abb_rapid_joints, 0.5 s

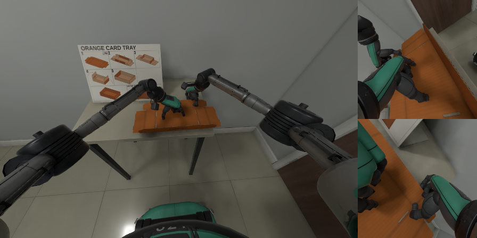R joints 72 24 -67 57 60 -61 10, 656 -146 6, -18 -7 -98, 92 34 -19, 28, tips 16 17 106, 16 77 108, 6 44 75, -10 41 66, -22 39 60. L joints 65 14 -61 63 79 -66 -49, 560 -32 13, 1 1 -100, -11 99 1, 67, tips 16 8 123, 15 -104 124, 6 -43 75, -10 -40 66, -21 -39 60. Torso joints 242. Camera 135 -8 490, 64 -8 -76, -10 -99 1
T_ROB_R: MoveAbsJ [71.5,24.0,-67.0,56.6,59.6,-61.2,9.8], vmax, fine, tool0;
T_ROB_R: g_MoveTo 27.8;
T_ROB_R: Set_thumb [16.4,17.4,106.4];
T_ROB_R: Set_index [16.0,76.8,107.8];
T_ROB_R: Set_middle [6.1,43.7,74.7];
T_ROB_R: Set_ring [-10.1,40.6,65.8];
T_ROB_R: Set_little [-21.6,39.1,60.0];
T_ROB_L: MoveAbsJ [64.8,13.9,-60.9,63.1,79.5,-65.6,-48.8], vmax, fine, tool0;
T_ROB_L: g_MoveTo 66.6;
T_ROB_L: Set_thumb [16.0,8.0,123.0];
T_ROB_L: Set_index [14.7,-103.6,124.3];
T_ROB_L: Set_middle [5.7,-43.5,74.7];
T_ROB_L: Set_ring [-9.7,-39.8,66.5];
T_ROB_L: Set_little [-21.5,-38.9,59.5];
Set_torso [242.0];

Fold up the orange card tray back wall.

T_ROB_R: MoveAbsJ [69.7,34.8,-67.4,76.3,57.8,-62.6,19.0], vmax, fine, tool0;
T_ROB_R: g_MoveTo 27.3;
T_ROB_R: Set_index [16.2,76.3,107.8];
T_ROB_R: Set_middle [6.9,43.7,74.2];
T_ROB_R: Set_ring [-10.1,40.7,65.7];
T_ROB_R: Set_little [-20.8,39.1,59.9];
T_ROB_L: MoveAbsJ [64.8,13.3,-62.1,61.7,78.1,-65.8,-47.9], vmax, fine, tool0;
T_ROB_L: g_MoveTo 51.9;
T_ROB_L: Set_thumb [18.0,8.4,123.0];
T_ROB_L: Set_index [13.8,-91.2,126.6];
T_ROB_L: Set_middle [5.7,-43.4,74.6];
T_ROB_L: Set_ring [-9.7,-39.8,66.3];
T_ROB_L: Set_little [-20.6,-38.7,59.2];
